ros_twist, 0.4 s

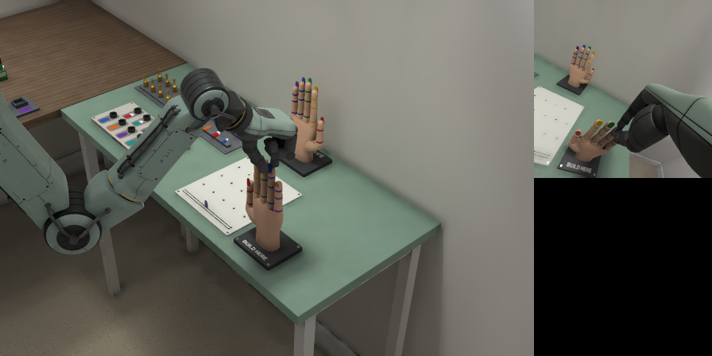R 631 -21 236, 10 6 -99, 99 11 10, 1, tips 19 41 149, 21 68 152, 8 53 80, -13 50 71. Base. Camera 159 -1067 1066, 32 73 -60, 91 -41 0

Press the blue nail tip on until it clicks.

twist: {linear: {x: 0.000, y: 0.000, z: 0.000}, angular: {x: 0.00, y: 0.00, z: 0.00}}
gripper: {position: 0.025}
thumb: {thumb_x: -0.001, thumb_y: -0.030, thumb_z: 0.000}
index: {index_x: -0.004, index_y: 0.025, index_z: 0.003}
middle: {middle_x: 0.000, middle_y: -0.001, middle_z: 0.012}
ring: {ring_x: 0.000, ring_y: -0.003, ring_z: 0.011}
cmd_vel: {linear: {x: 0.000, y: 0.000}, angular: {z: 0.000}}
